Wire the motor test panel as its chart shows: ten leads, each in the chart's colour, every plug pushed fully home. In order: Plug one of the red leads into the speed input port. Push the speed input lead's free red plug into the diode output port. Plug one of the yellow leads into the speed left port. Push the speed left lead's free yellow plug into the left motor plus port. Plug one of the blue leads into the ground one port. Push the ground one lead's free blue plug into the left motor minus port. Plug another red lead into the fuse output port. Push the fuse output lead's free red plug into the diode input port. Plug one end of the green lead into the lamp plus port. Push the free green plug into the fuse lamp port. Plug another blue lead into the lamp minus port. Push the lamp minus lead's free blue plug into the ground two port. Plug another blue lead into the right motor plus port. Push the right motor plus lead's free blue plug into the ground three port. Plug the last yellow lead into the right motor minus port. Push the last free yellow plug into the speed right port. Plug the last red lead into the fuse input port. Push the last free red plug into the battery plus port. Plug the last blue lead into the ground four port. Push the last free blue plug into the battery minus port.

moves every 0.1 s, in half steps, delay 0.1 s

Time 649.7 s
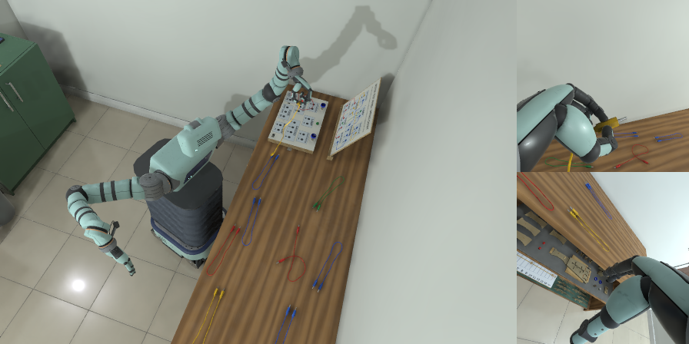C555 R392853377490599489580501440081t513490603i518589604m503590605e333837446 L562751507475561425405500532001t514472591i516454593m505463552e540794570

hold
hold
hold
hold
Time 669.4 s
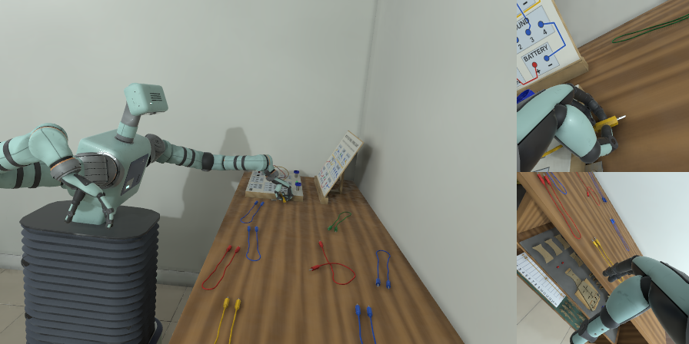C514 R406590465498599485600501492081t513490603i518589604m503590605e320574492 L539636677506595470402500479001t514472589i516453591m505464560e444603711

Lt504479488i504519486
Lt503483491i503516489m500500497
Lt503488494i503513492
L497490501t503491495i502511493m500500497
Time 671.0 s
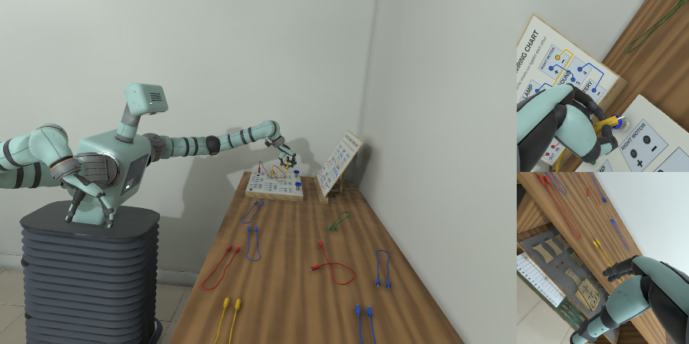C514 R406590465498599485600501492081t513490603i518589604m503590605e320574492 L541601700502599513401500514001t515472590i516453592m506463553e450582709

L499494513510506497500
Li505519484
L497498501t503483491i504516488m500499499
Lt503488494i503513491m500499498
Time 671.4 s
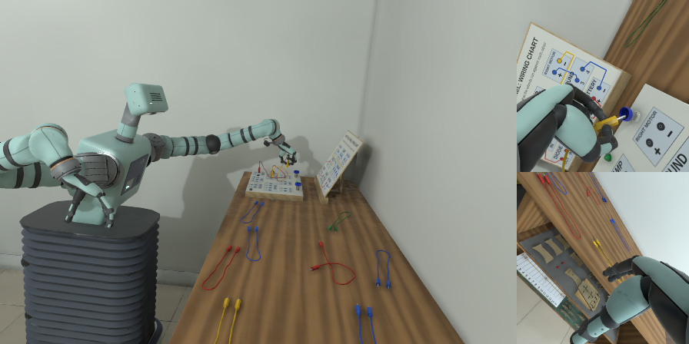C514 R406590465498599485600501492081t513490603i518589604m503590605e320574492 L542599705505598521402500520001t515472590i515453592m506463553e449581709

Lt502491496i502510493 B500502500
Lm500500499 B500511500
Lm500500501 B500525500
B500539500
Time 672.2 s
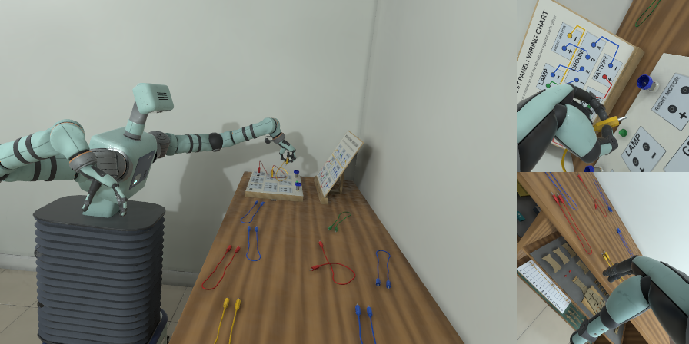C514 R408589488498599485600501492081t513490603i518589604m503590605e321573514 L543600728505598521402500520002t514472590i517453592m505462552e451582732

B500548500
Li503512492 B500538500
B500524500
B500510500
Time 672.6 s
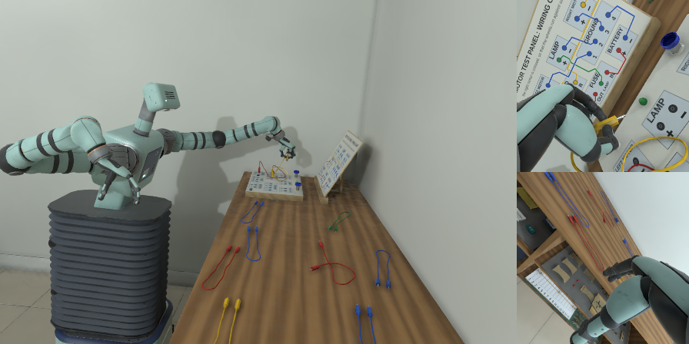C514 R409589510498599485600501492081t513490603i518589604m503590605e323574535 L545600749505598520402500520002t515472590i515453592m505462552e452581753

hold
hold
hold
hold
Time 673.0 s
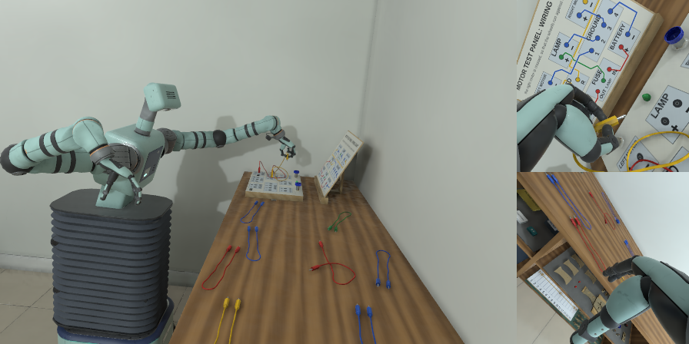C514 R409590510498599486600501492081t513490603i518589604m503590605e323574538 L545599750505598521402500520002t515472590i515453592m505462552e453581755

Lt503487494i503513491
Lt503486494
hold
Lt502486493i503514490
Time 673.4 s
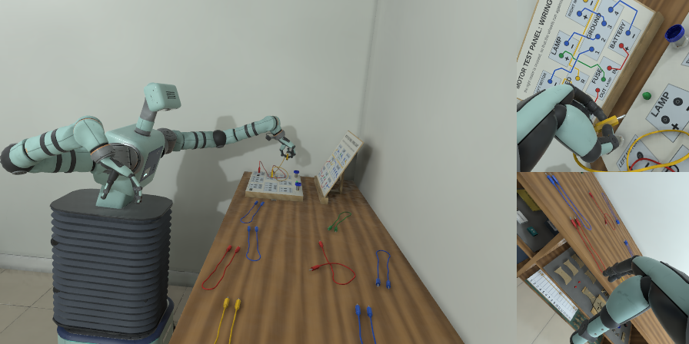C514 R409590511498599485600501492081t513490603i518589604m503590605e323574538 L545600751505598521402500520002t516472590i515453592m505462552e452581755

hold
L499498504
L499496515507506498500
L499494525517512496500
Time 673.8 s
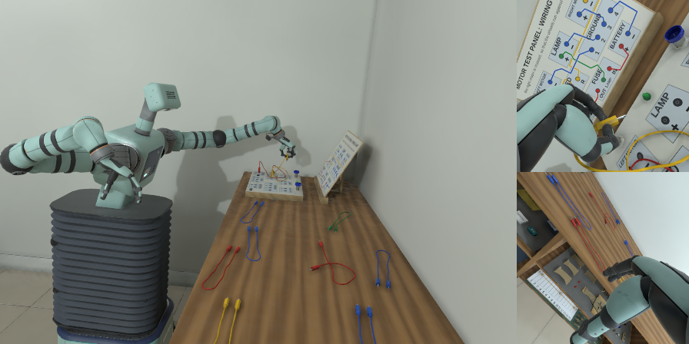C514 R409590511498599485600501492081t513490603i518589604m503590605e323574538 L545600751505598521402500520002t516472590i516453592m505462552e453581755

L500496540524520492500
L502498552530526490500
L502504556533528487500t502485492i503515488
L501510554534528485500t503483491i504517487
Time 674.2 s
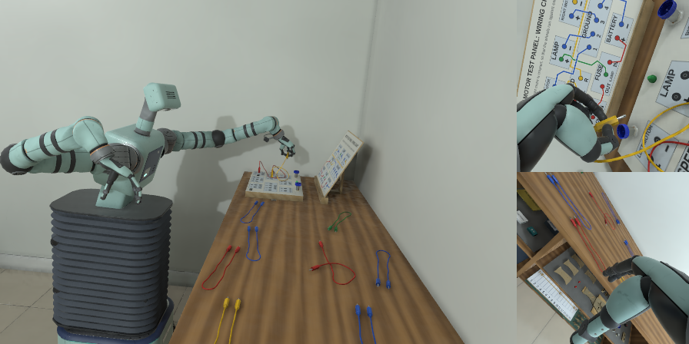C514 R409590511498599485600501492081t513490603i518589604m503590605e323574538 L546599760514592536406500535002t515472590i516453592m505462552e450582758

L500516551532528482500t503481489i504519485
L501522548531528482500t504480488i505519484
L500526539528524483500t503479487i505520483
L498528527523520483500
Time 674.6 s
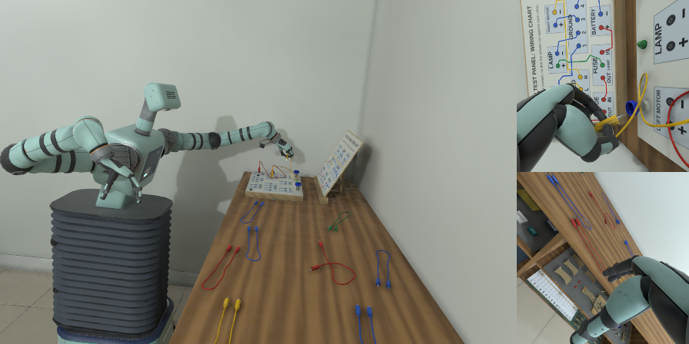C514 R409590511498599485600501492081t513490603i518589604m503590605e323574538 L548603772534578553416500554001t516472590i516453592m505462552e444587764

L497524518515514489500
L496520509507508494500
L499510504503504497500
hold
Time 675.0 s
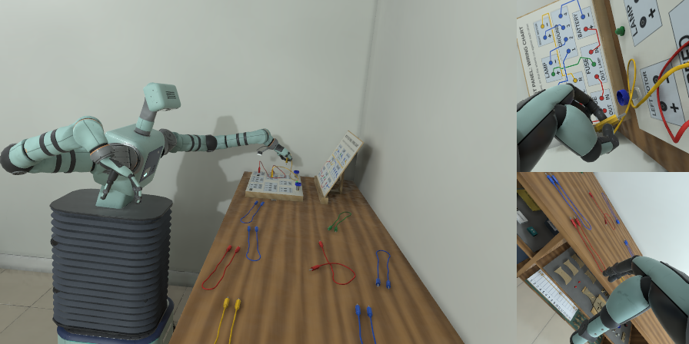C514 R409590511498599485600501492081t513490603i518589604m503590605e323574538 L548609776547567557423500564001t516472590i516453592m505462552e439591768

hold
hold
L507522494
L514546490498500499500
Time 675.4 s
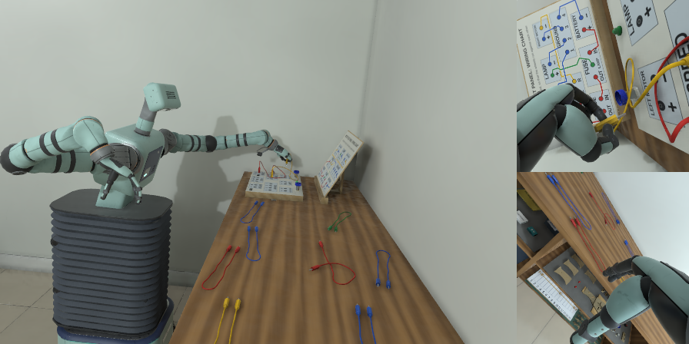C514 R409590511498599485600501492081t513490603i518589604m503590605e323574538 L548610776548567557423500564001t516472590i515453592m505462552e439591768

L512548490
L506542489
L498530493
L495520496
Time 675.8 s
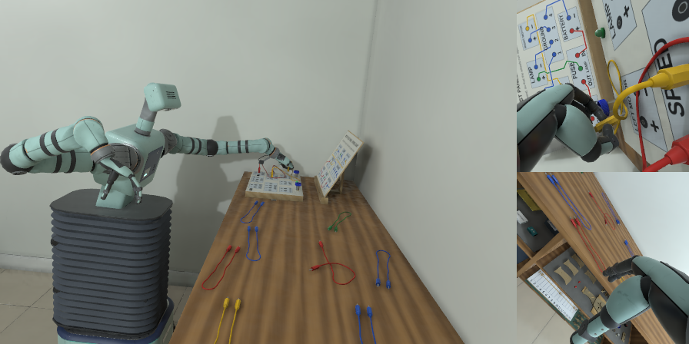C514 R410590511498599485600501492081t513490603i518589604m503590605e323574538 L551621774548567557423501564001t516472590i515453592m505462552e441596765

L490510498
L484504498
L479500498
L478496500
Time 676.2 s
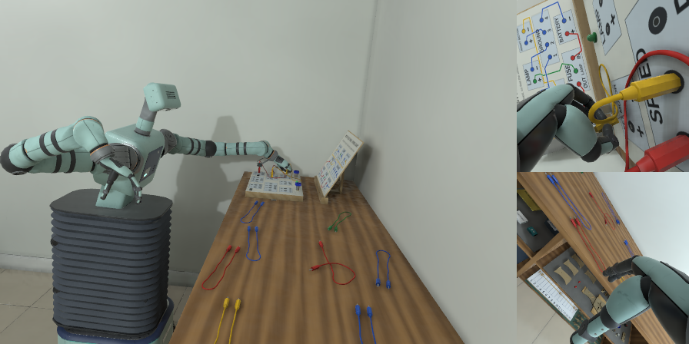C514 R409590511498599485600501492081t513490603i518589604m503590605e323574538 L549623773548567557423501564001t516472590i515453592m505462552e439598767

L478496500
L479496498
L479496498t502477485i505521483
L484496498
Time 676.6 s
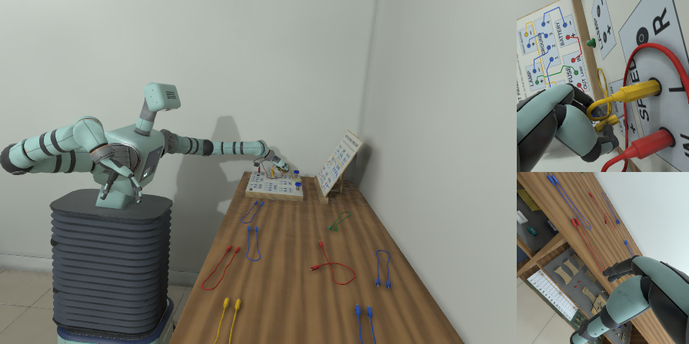C514 R409590511498599485600501492081t513490603i518589604m503590605e323574538 L544623773548567557423501564001t516472590i515453592m505462552e435597770

L495492502
L508488507t502480488i504519486
L518480513t502484491i504516490m500500499
L523476519t501488494i502512493
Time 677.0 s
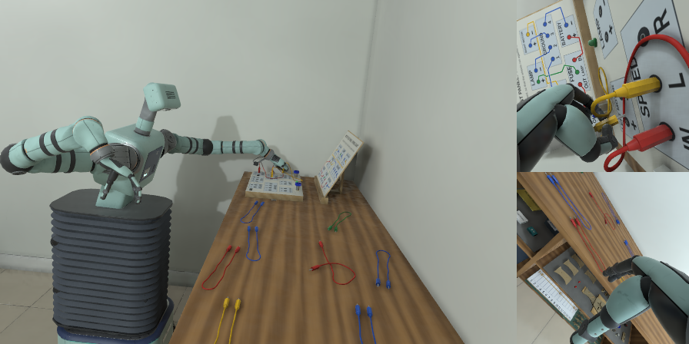C514 R409590511498599485600501492081t513490603i518589604m503590605e323574538 L545622774548567557423501564001t515471591i516453592m505462552e434597771

L514484514t502487493i503513492
Lt502485492i503515490
L498494499t502484491i503516489m500500501
hold
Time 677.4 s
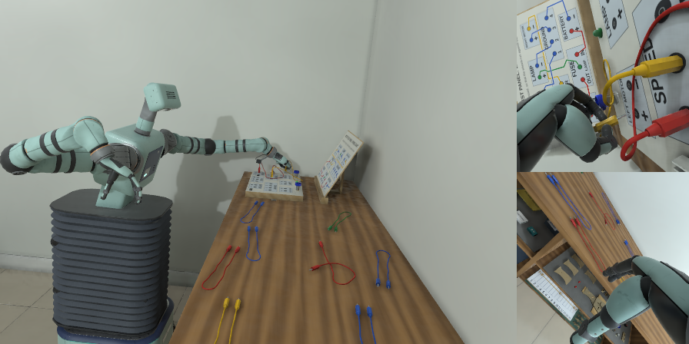C514 R409590511498599485600501492081t513490603i518589604m503590605e323574538 L548620777548567557423501564001t514471591i515453592m506462551e437596768

hold
hold
L500504504501500498500
L503510510
L503512508
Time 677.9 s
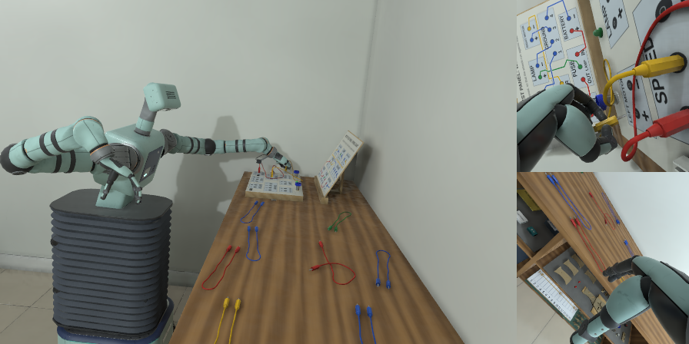C514 R409590511498599485600501492081t513490603i518589604m503590605e323574538 L548620777548567557423501564001t514471591i515453592m506462552e438596768

L501510503498500499500
L499508502
L497506501
L500504500
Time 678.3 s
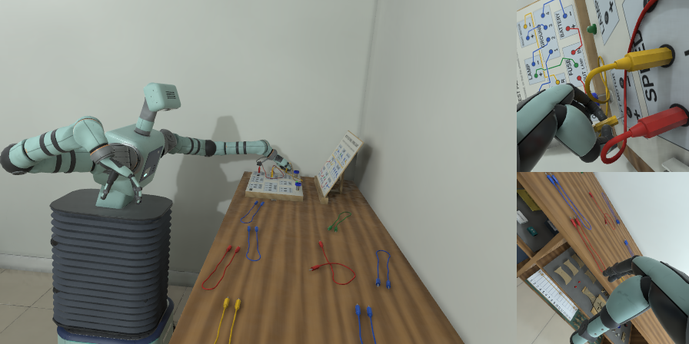C514 R409590511498599485600501492081t513490603i518589604m503590605e323574538 L549623778548567556423502564001t514471591i515453592m506462552e438597767

L502504501
L499504497
L494504493t503483490i504517488
L492506493t504481488i504519486
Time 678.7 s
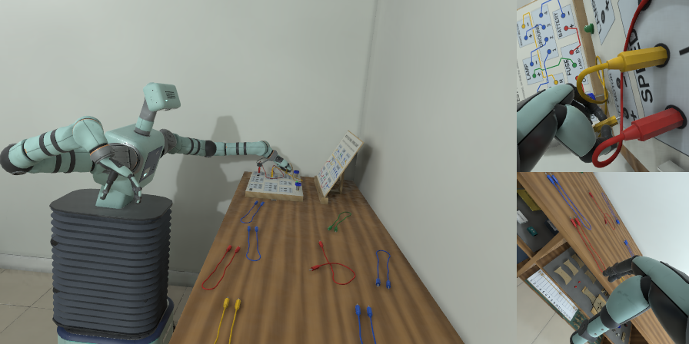C514 R409590511498599485600501492081t513490603i518589604m503590605e323574538 L549624778549567556423502564001t513471590i515453592m506462552e438598767

L493506495t505479487i505521484
Lt505477485i506522482
L494502500
hold
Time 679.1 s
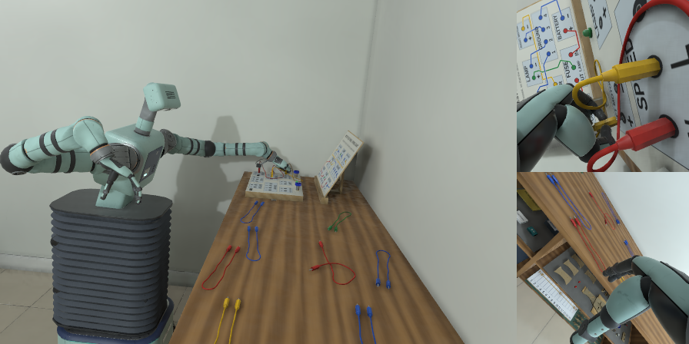C514 R409590511498599485600501492081t513490603i518589604m503590605e323574538 L548625777549567556423502564001t513471590i515453593m506462552e437598768

hold
hold
L496506500
L494512500
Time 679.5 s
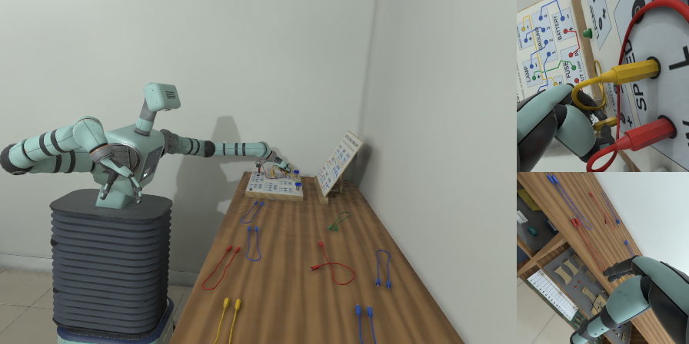C514 R409590511498599485600501492081t513490603i518589604m503590605e323574538 L548625777549567556423502564001t513471591i515453593m506462552e437598768

L493514502
L494516504
L496520505
L497522507
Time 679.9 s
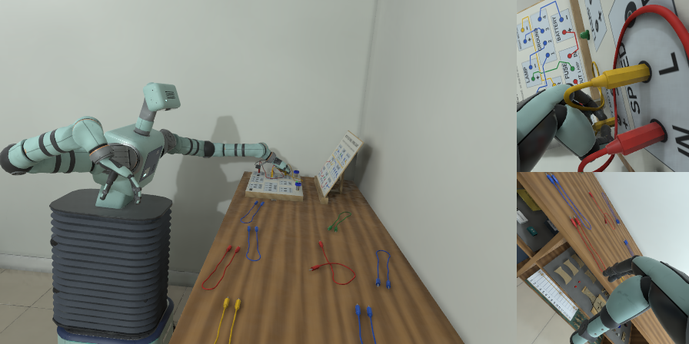C514 R409590511498599486600501492081t513490603i518589604m503590605e323574538 L547626776549567556423502564001t512471590i515453593m506462552e437599768

L496524509
L496520509
hold
L499520508
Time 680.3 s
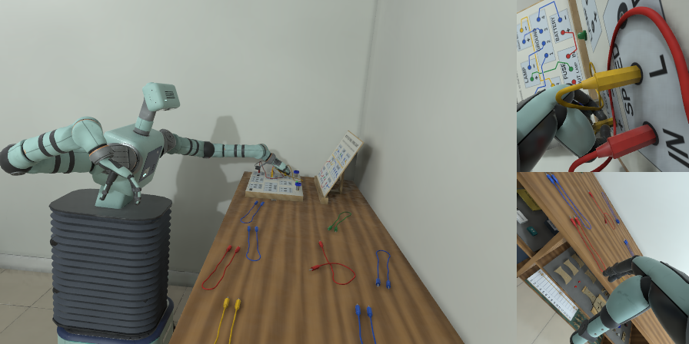C514 R409590510498599486600501492081t513490603i518589604m503590605e323573538 L547628776549567556423503564001t512470590i515452593m506462552e437600768

L498516506
L498510506
hold
hold
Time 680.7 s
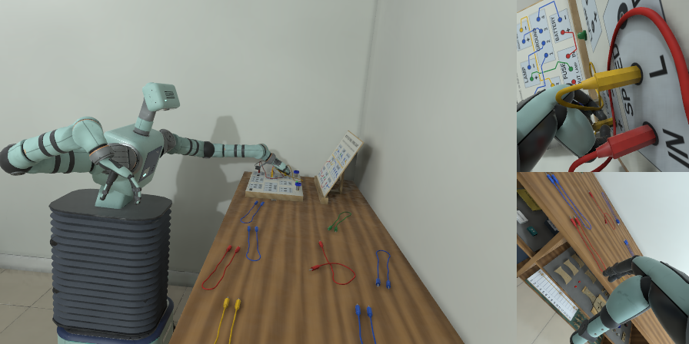C514 R409590511498599486600501492081t513490603i518589604m503590605e323573537 L547628776549567556423503564001t512470590i515452593m506462552e437600768

hold
L496506505t505480487i505521483m500501501
L497502503t504490494i503510492m500501504
Lt502503499i500496497m500502507
Lt502509501i499490498m500500506
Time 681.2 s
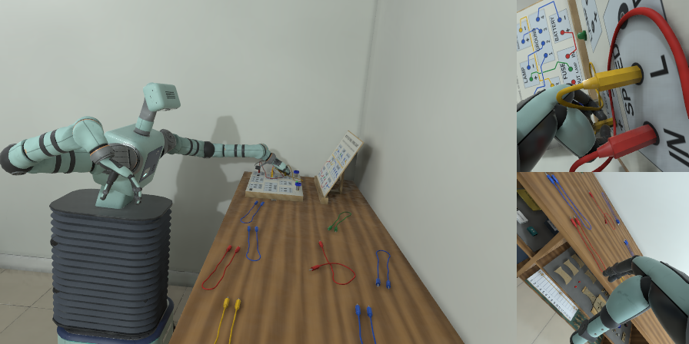C514 R409590511498599485600501492081t513490603i518589604m503590605e323574538 L547628776549567556423502564001t512471590i515452593m506462554e436600768

Lt502510502i499489499m500500503
L496494500t501508501i499492501m500500502
L492482493t500503500i500498501m500500503
L484464481t500500499m500500504
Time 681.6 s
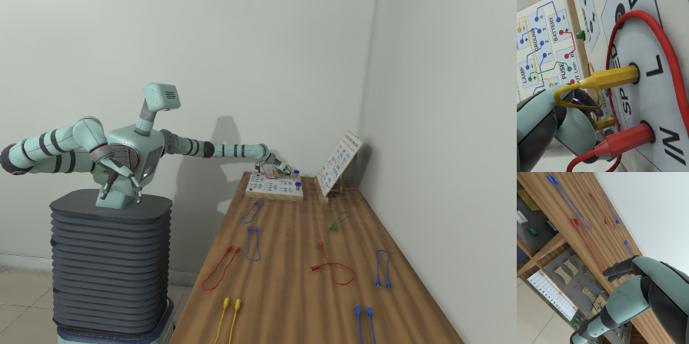C514 R409590511498599485600501492081t513490603i518589604m503590605e323574538 L547628776548567556423502564014t515479591i514442591m506463559e436600769

L470446461501502496500i500501500
L458434441504506491500t500499500
L452436428508514479500
L451446421511524470500
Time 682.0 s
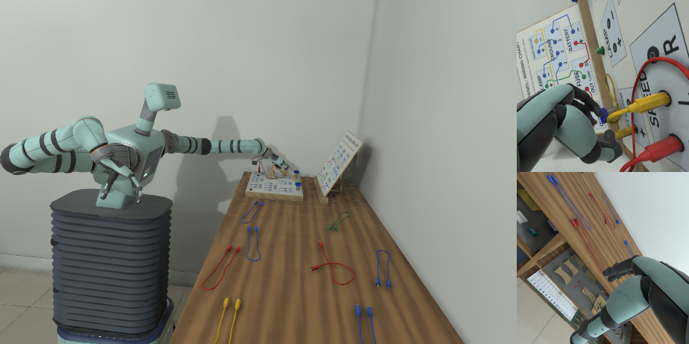C514 R409590511498599485600501492081t513490603i518589604m503590605e323574538 L541617768552564556425503566014t514479590i514442592m506463563e431595773

L451458421513532466500
L455468427511536466500
L459474433510538468500
L462480436509542471500
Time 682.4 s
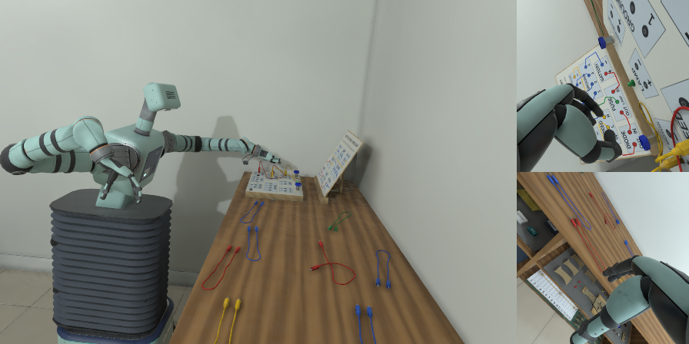C514 R409590511498599485600501492081t513490603i518589604m503590605e323574538 L532607751577544547443513581014t514479591i514442591m506463563e419595779

L464484442508544473500
L467486445509544476500
L471488448509546478500
L474490451508548479500
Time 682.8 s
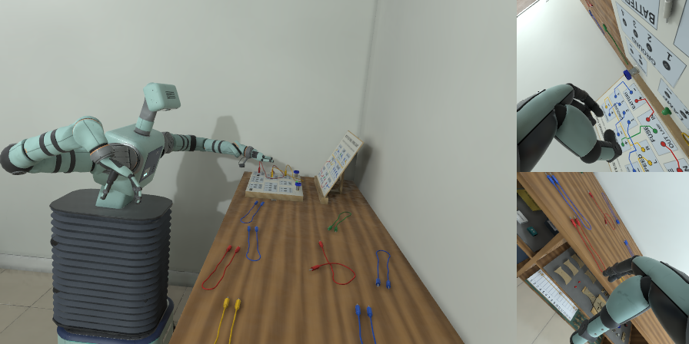C514 R409590511498599485600501492081t513490603i518589604m503590605e323574538 L525603736595523522474515595014t514479591i514442591m506463563e412593782

L475490454509550482500
L474492456510550485500
L475494458511548487500
L477494459512550490500
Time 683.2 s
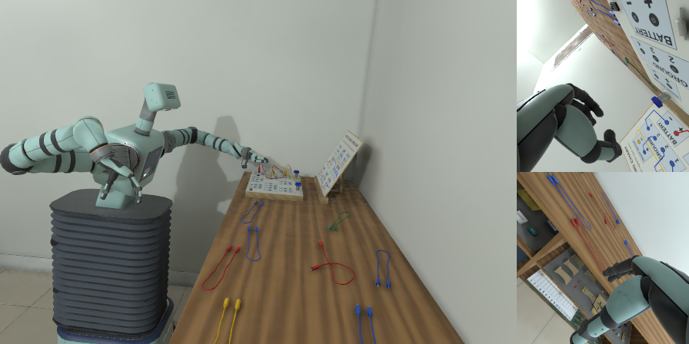C514 R409590511498599485600501492081t513490603i518589604m503590605e323573538 L519601724599510487512509599014t514479591i514442591m506463563e414582782

L477494459514550492500
L481496461515546495500
L485496471514536497500
L488496481510526497500
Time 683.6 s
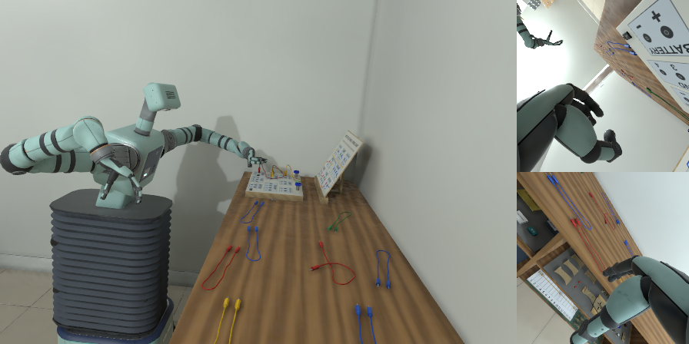C514 R409590511498599485600501492081t513490603i518589604m503590605e323574538 L515600714588507454546498589014t514479591i514442591m506463563e420580780

L493498489504514500500
L497498497
hold
hold
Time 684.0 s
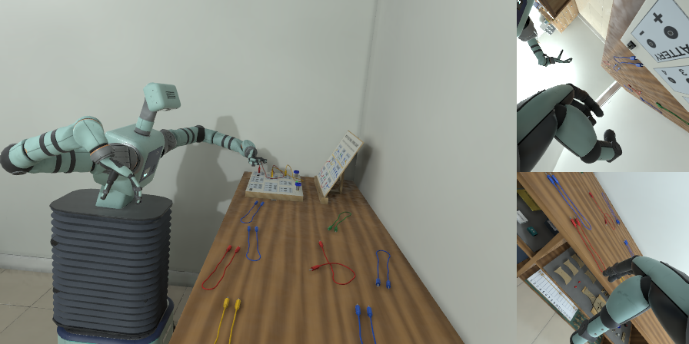C514 R409590511498599485600501492081t513490603i518589604m503590605e323574538 L513600711582508444557494582014t514479591i514442591m506463563e423580778

hold
B503494506
B508482516
B513470526
B518461535
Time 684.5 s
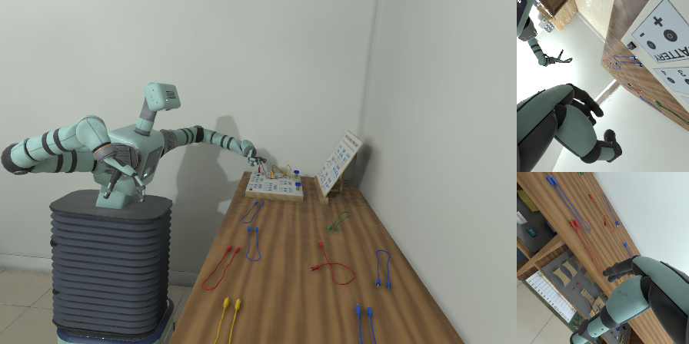C514 R413589510498599485600501494081t513490603i518589604m503590605e327573533 L513600712584508446555494583014t514479591i514442591m506463563e422580776

B522453542
B524448546
B525446548
B524447547
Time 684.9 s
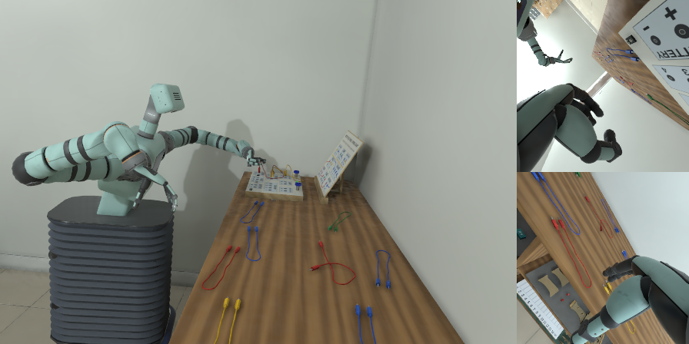C514 R440590496500599485600501507081t513490603i518589604m503590605e351573510 L513600709590509457544494590014t514479591i514442591m506463563e414580762

B522451544
B519458538
B515468529
B510479519
